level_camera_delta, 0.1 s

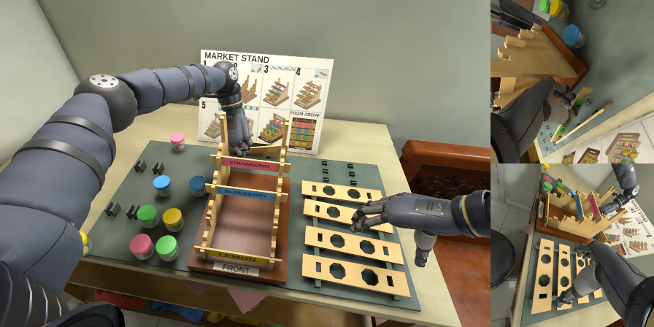R 269 436 211, 0 100 0, -80 0 60, 96, tips 15 -12 123, 21 106 124, 4 106 125, -13 107 122, -28 104 102. L -6 502 547, 40 89 23, 14 -31 94, 0, tips 16 -42 123, 23 -59 125, 6 -54 125, -10 -40 60, -21 -40 55. Base. Head 22 46. Camera 1373, 0 72 69, 100 0 0

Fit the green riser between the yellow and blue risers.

R500500500t500500500i500500501 L500450500500500500500t500489496i500503499m500507497r500500498l500500499 B500500500
